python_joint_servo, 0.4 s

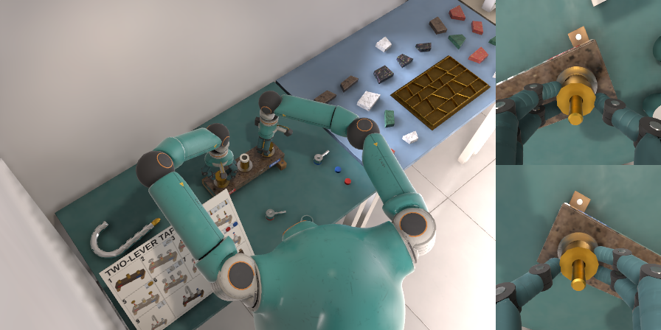R joints 101 25 -79 58 -87 84 89, 573 -13 104, 0 0 -100, -81 59 0, 32, tips 0 -26 145, 12 24 146, -12 23 146. L joints 121 54 -120 98 -68 56 140, 495 172 104, 1 0 -100, 8 100 0, 31, tips 0 24 145, 12 -25 146, -12 -24 146. Torso joints 463. Base. Camera -348 316 1545, 51 -14 -85, -26 -97 1
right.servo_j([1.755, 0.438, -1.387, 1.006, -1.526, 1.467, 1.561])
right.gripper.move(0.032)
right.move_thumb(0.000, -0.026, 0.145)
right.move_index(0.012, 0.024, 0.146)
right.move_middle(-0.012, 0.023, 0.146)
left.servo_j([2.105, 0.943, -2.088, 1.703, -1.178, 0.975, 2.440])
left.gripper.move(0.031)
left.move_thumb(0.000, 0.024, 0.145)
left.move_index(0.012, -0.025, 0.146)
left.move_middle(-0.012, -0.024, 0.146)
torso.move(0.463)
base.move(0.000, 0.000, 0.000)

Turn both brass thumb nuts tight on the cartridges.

right.servo_j([1.757, 0.452, -1.397, 1.033, -1.519, 1.460, 2.393])
right.gripper.move(0.017)
right.move_thumb(0.000, -0.003, 0.136)
right.move_index(0.012, 0.007, 0.141)
right.move_middle(-0.012, 0.007, 0.141)
left.servo_j([2.070, 0.961, -2.035, 1.704, -1.210, 1.008, 2.106])
left.gripper.move(0.016)
left.move_thumb(0.000, 0.002, 0.136)
left.move_index(0.012, -0.007, 0.140)
left.move_middle(-0.012, -0.007, 0.141)
